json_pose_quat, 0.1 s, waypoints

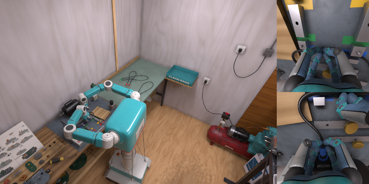R 555 -49 910, 10 -1 -99, 83 55 8, 13, tips 0 -9 121, 11 0 122, 0 17 124, -18 0 124. L 463 19 882, -4 -21 -98, -57 81 -15, 6, tips 0 10 123, 10 0 123, 0 -10 123, -10 0 123. Base. Camera -398 835 2226, 27 -71 -65, -92 -38 4
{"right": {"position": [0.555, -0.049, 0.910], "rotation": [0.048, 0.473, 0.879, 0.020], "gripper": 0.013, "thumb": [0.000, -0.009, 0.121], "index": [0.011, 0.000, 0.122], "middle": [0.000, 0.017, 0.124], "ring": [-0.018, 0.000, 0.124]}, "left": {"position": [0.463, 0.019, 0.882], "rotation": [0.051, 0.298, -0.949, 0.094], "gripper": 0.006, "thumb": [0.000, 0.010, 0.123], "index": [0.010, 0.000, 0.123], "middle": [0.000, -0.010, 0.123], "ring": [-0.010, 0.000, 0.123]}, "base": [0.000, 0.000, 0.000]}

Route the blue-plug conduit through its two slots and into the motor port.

{"right": {"position": [0.565, -0.050, 0.911], "rotation": [0.055, 0.472, 0.880, 0.021], "gripper": 0.000, "thumb": [0.000, 0.011, 0.108], "index": [-0.020, 0.000, 0.099], "middle": [0.000, -0.020, 0.097], "ring": [0.019, 0.000, 0.097]}, "left": {"rotation": [0.051, 0.297, -0.948, 0.098], "gripper": 0.004, "thumb": [0.000, 0.008, 0.123], "middle": [0.000, -0.009, 0.123]}}
